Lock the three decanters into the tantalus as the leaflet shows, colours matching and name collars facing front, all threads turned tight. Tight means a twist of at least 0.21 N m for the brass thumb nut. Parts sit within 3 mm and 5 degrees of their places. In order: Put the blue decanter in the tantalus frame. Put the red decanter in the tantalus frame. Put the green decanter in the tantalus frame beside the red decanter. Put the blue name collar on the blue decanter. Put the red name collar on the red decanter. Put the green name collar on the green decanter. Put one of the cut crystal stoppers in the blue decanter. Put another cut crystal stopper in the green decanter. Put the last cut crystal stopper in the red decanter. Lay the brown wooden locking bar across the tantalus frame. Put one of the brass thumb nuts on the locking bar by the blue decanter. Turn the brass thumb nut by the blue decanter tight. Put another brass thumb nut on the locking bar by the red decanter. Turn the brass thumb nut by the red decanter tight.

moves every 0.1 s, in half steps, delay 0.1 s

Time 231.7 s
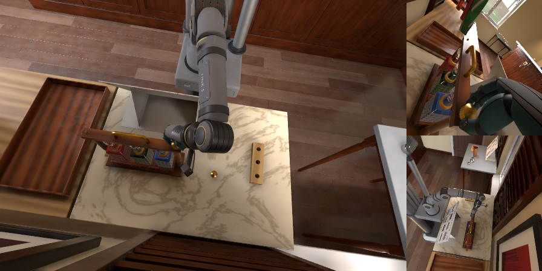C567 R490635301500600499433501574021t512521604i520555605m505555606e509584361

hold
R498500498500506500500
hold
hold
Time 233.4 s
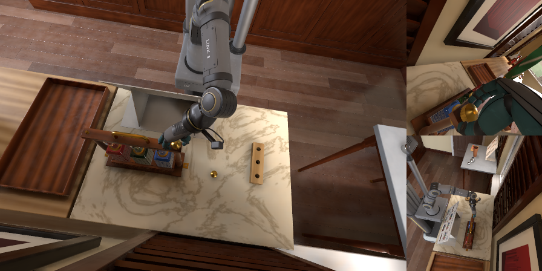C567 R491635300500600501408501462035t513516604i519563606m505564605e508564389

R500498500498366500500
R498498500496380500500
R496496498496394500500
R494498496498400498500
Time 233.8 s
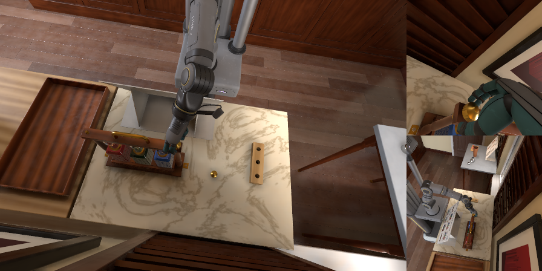C567 R492635301500600501462501407035t513515604i520563606m505564605e507561399

R494496496498402498500
R496498494498398498500
R498496494498386498500
R500496494498370496500
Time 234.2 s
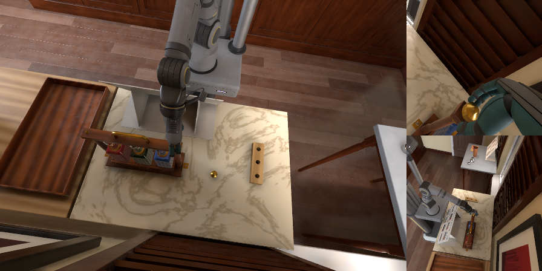C567 R491635301498600502515502401035t513515604i520563606m505564605e503562397

R500496494498358496500
R500496494498352494500
R498496496498350494500
R498498498500350494500
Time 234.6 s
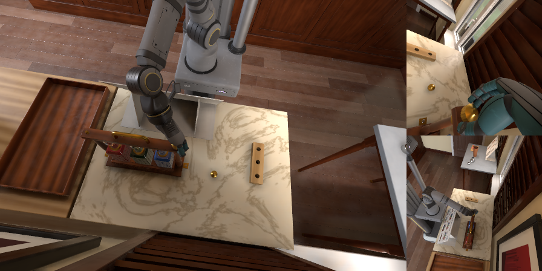C567 R491635300498600500573502432035t513515604i520563606m505564605e491568386

R496500500500350496500
R496502500502352498500
R496502500502368498500
R498502502504390500500
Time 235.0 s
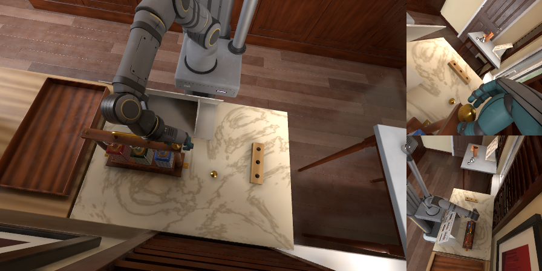C567 R491634300499600499600501505035t513515604i520563606m505564605e483583370

R498502502504428500500
hold
R500500502502484500500
hold
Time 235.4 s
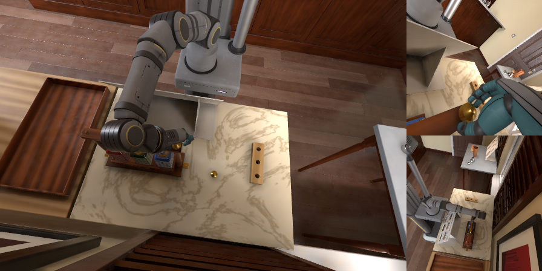C567 R491635300500600500590500544035t513515604i520563606m505564605e485591362

hold
hold
R498500500500502500500t500503500i500496500m500497500
R500500500500504500500t500505500i500493500m500495500
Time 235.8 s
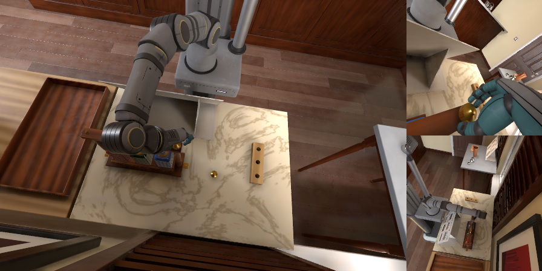C567 R491635300500600500590500544032t513516604i520561606m505562605e485591362

R500500500500506500500m500495500
R500498500500508500500t500504500i500493500m500495500
R498498500500508500500t500499500i500493500m500495500
R498500500500508500500i500498499m500495500
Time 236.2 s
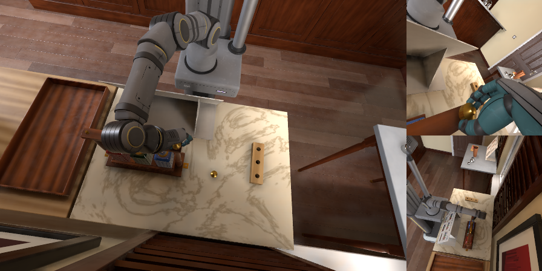C567 R491635300500600500591500541024t513519605i521555606m505557605e485590363

R498500500500508500500i499499499m500495500
R498500500500512500500m500495500
R498500500500532500500t500505499i499494499m500499499
R498500500500558500500t501511498i499491498m500497498
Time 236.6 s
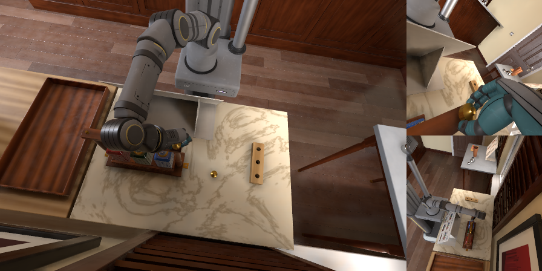C567 R491635300500600500594500535023t513518604i520555606m505554606e484589364

R498498500500592500500t501515497i499490498m500495497
R498498500500620500500
R498498500500638500500
R498498500500646500500i498491497
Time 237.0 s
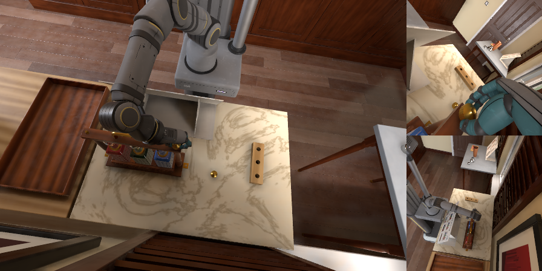C567 R491635300499600500596501471021t511520604i521553606m506553605e484576377

R498500500500648500500t503513497
R498500502498650500500t504513497
R498500502498650500500
R498500504498646500500
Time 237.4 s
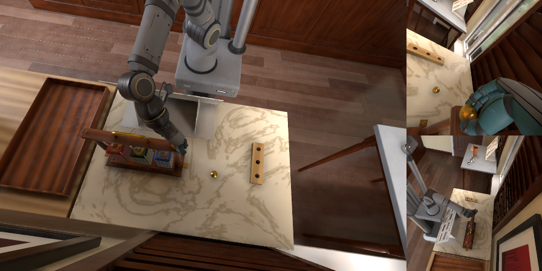C567 R491635300499600501546501411020t511520604i521553606m506554605e496565391

R498500504498634500500
R500498504498618500500
R502498502498606500500
R504498502498602500500t505511498i497489497m499493498
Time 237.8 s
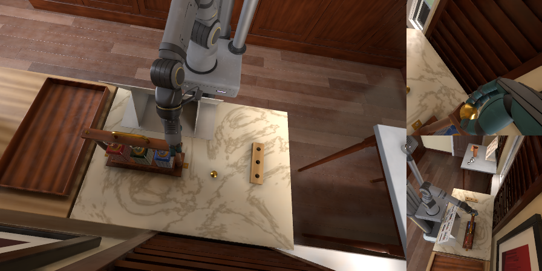C567 R490635300500600501483501401020t511522604i521554606m506555605e505561398

R504500500498600500500
R502500500498604502500
R502500500498618502500
R502498498500632504500
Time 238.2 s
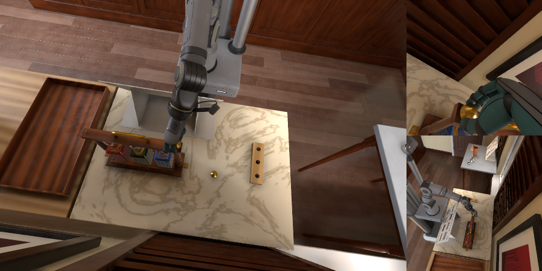C567 R490635300502600501432502426020t513522604i520555606m505555605e508562397

R502498498500644504500
R502498498500648504500
R504500498500650504500
R504500500502648504500e507570379
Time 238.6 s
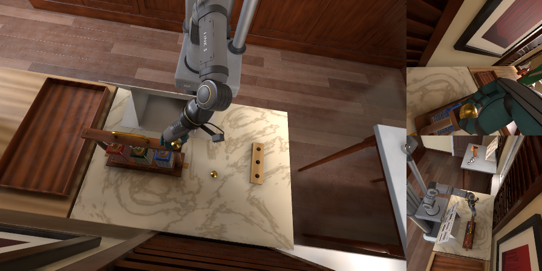C567 R490635300502600499400502496020t513521605i520554606m505554605e509567383

R504500500502648504500
R504500500502644502500
R504500498502630502500
R504500498502606500500
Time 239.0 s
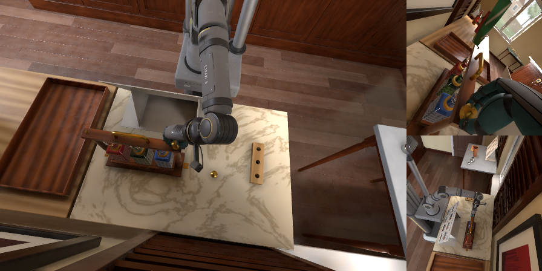C567 R490635301500600499419501559020t513521605i520554606m505554605e509579366

R504500498502570500500
hold
hold
R504500498502504500500
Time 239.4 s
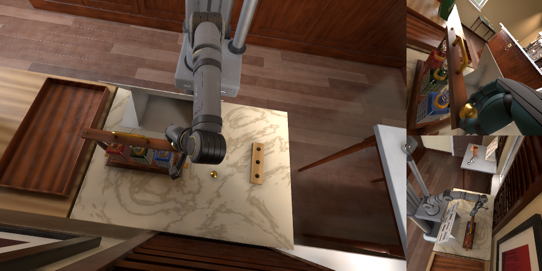C567 R490635301500600499441501581020t513521605i520554606m505554605e509586360

hold
hold
R500500498500500500500t502511497m501495498
hold
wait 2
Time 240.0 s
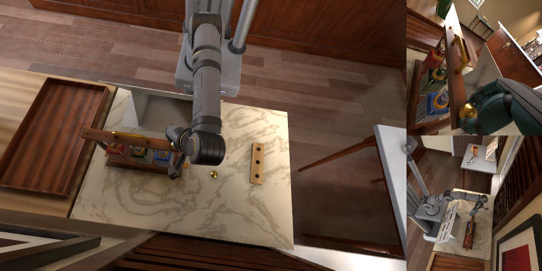C567 R490635301500600499441500581021t513521604i520554606m505554605e509586359

R502500498500496500500t501509498i499491497m500496499
R502500496502490500500t501504499i500496499m500498499
R502500496502470500500t500499500i500501500m500501500
R502500496502444500500i499501500m500501500
R502500498500410500500t500498500i499501500m500501500
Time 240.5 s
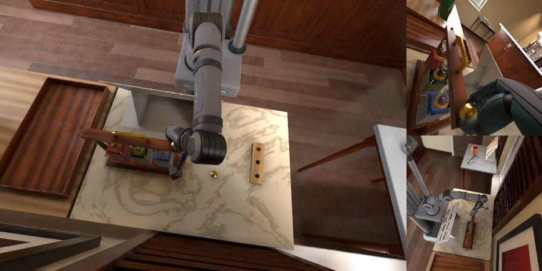C567 R491635301500600500435500576023t513520604i520556606m505556606e509584361

R500498498500384500500t500497500i499501500m500502500
R502498500500366500500t500495500i500505499m500505499
R502498500500358500500t500495500i500509499m500507499
R500498502500356500500t500498500i500507499
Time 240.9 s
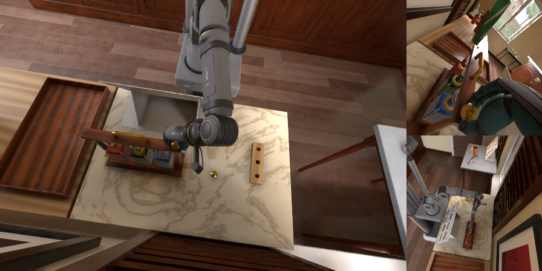C567 R491635300500600500402501518033t513516604i520561606m505561605e510571375

R500498502500356500500i500503499m500502500
R500498502500358502500i500499500
R502498500500360502500
R500500500498368500500
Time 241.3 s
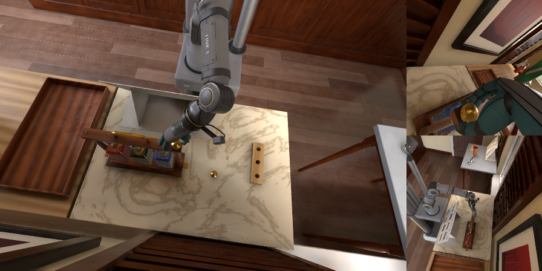C567 R491635300501600501412501452036t513515604i520564605m505563605e508563391

R500500500498376500500
R498498500498386500500
R496496498498394500500
R494496496498400500500
